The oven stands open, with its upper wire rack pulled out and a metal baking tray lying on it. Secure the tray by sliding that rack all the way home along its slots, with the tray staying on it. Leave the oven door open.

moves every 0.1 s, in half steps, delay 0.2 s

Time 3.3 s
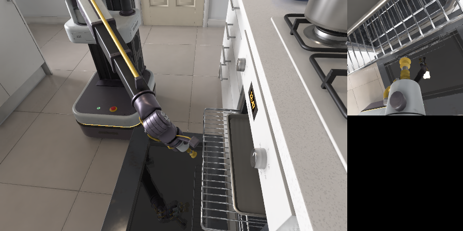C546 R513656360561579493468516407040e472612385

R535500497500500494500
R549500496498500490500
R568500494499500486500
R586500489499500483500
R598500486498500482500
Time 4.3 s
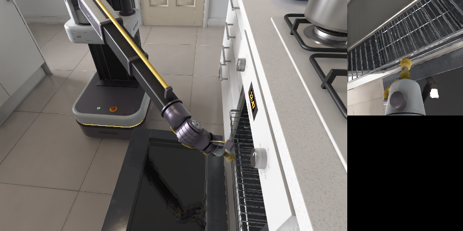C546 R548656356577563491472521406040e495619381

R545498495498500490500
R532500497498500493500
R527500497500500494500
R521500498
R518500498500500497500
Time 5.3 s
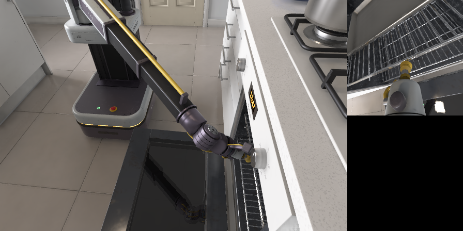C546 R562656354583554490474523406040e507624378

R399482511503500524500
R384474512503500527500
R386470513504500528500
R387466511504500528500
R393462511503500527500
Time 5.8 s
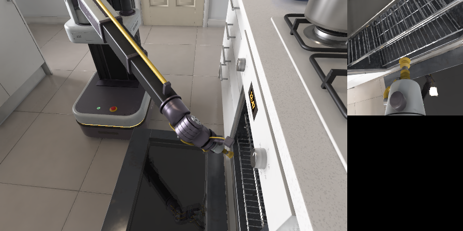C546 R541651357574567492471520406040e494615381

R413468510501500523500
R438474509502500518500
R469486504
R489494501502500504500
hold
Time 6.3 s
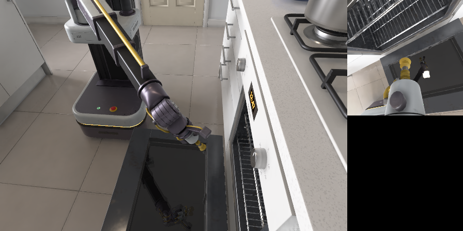C546 R519643359559580493467516407040e479602384

R500500500
hold
hold
hold
hold
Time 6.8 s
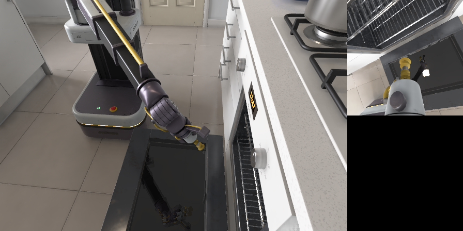C546 R519643359559581494467516407040e478600384

hold
hold
hold
hold
hold
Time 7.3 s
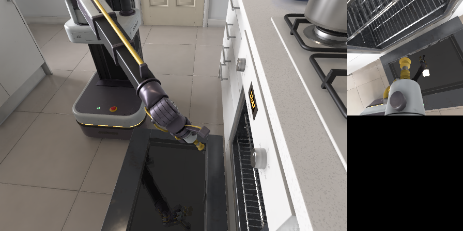C546 R519643359559581494467516407040e478600384

done
